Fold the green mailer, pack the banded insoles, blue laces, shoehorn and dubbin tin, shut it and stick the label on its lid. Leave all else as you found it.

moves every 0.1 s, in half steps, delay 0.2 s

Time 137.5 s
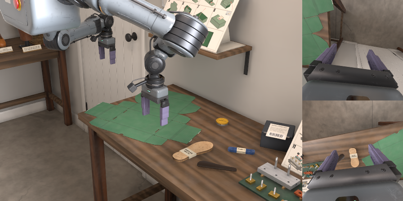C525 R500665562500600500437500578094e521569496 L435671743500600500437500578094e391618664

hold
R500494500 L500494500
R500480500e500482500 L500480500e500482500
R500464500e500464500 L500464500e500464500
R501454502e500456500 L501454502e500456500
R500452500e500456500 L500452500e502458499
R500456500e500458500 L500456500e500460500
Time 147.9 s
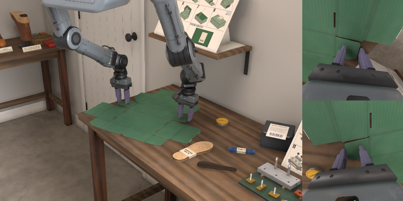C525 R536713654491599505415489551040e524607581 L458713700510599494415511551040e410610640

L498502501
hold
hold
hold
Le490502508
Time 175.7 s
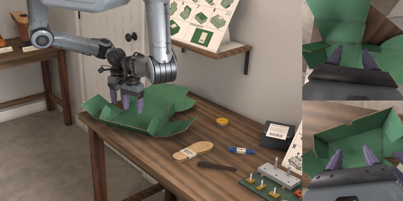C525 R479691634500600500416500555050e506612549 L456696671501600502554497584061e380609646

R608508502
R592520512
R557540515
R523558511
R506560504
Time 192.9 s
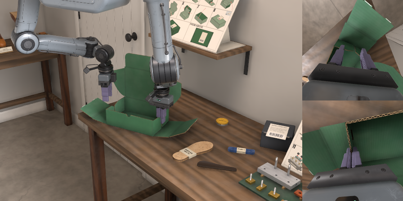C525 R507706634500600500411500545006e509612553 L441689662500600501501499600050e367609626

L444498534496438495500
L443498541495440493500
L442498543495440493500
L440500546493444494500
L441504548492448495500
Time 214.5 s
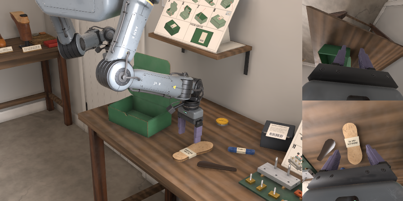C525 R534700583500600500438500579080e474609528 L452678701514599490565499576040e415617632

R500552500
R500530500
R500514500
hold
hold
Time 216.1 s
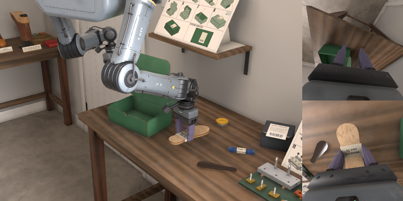C525 R526695594500600499438500578053e477609525 L452678701514599490565499576040e415617632

R430486552501428502500
R433490559501426502500
R437492564501426502500
R443494564501426502500
R445498570501426502500
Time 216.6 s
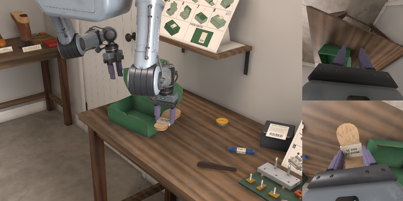C525 R507690610500600499403500525053e497611524 L452678701514599490565499576040e415617632

R449500575501428502500
R453500580501428502500
R454500581500428500500
R460498581500432500500
R469498578501438502500
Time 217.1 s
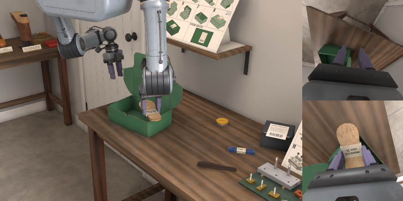C525 R494690628500600499407500463053e503617539 L452678701514599490565499576040e415617632

R475500565501450502500
R482500549500462500500
R491498527500480500500
hold
R499500498501500502500
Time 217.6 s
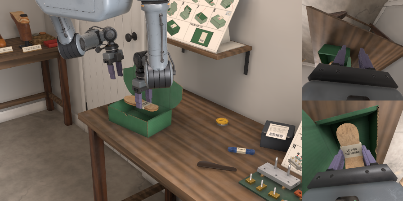C525 R487690646500600499435499424053e504620561 L452678701514599490565499576040e415617632

R500500500
hold
R501506502
R504534505
R508562510
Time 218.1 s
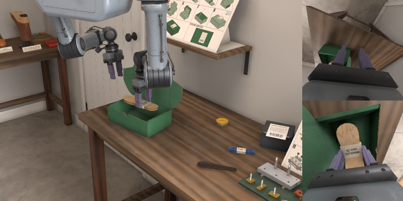C525 R487691646500600499435499424053e504620561 L452678701514599490565499576040e415617632

R509576512
R508576510502500499500
R504564505
R503548501500500500515
R500528500
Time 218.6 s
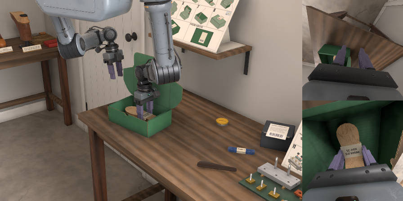C525 R489710648500600499435500424053e511619570 L452678701514599490565499576040e415617632

R498514501
hold
hold
hold
hold
hold
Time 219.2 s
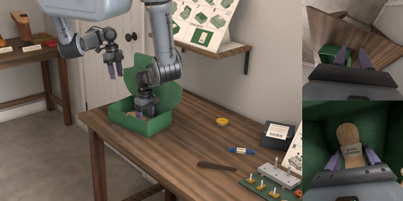C525 R489714648500600499435499424068e511618572 L452678701514599490565499576040e415617632

hold
R499468498
R497430497500500500478
R492404490
R492398479
R529430453500494500500
R573472426500488500500
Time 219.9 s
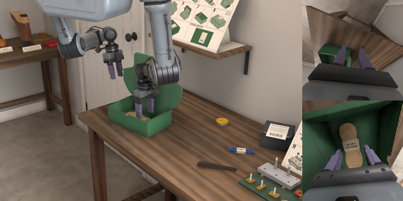C525 R488698647500600500435500424068e506620562 L452678701514599490565499576040e415617632

R599494411500484500500
R604498412500484500500
R604500418500484500500
R603500423498484501500
R606500428497484499500
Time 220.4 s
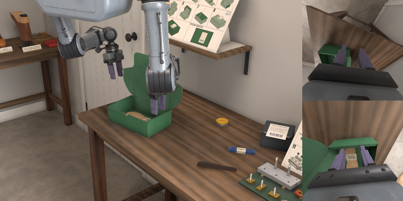C525 R509691626500600500445500416046e505618541 L452678701514599490565499576040e415617632

R605502433499486498500
R610504435499486498500
R613504436500484500500
R612504441500484500500
R614506444500486500500
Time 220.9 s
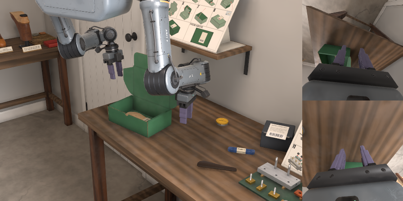C525 R539691607500600500458500409046e510615535 L452678701514599490565499576040e415617632

R618508449500486500500
R617508452500486500500
R610508457499488498500
R601508462499488498500e558476506
R584506473500490500500
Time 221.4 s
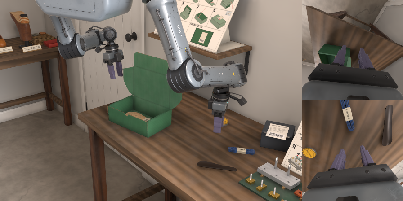C525 R571693593500600500471500404046e531608532 L452678701514599490565499576040e415617632

R563506481500492500500
R534504489
hold
hold
hold
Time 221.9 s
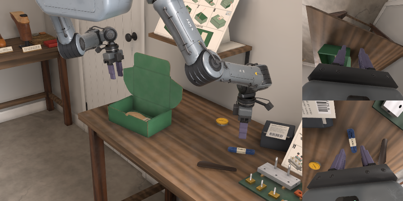C525 R588695587500600500478500402046e539605534 L452678701514599490565499576040e414617632

R499534498500502500500
R499568498500504500500
R496580500500504500500
R498572501499502498470
R500552500
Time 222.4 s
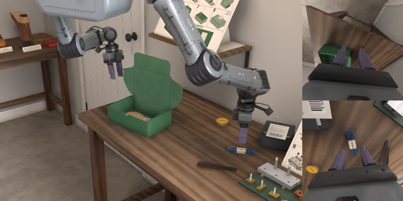C525 R588702587499600500477499403046e539605535 L452678701514599490565499576040e414617632

R500530500
R500512500
hold
R500500500
hold
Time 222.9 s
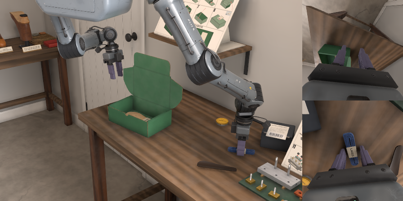C525 R588714587500600499476499403029e540607540 L452678701514599490565499576040e414617632

hold
hold
R500480500500500500491
R498460501e490500480
R493444503
R478438510
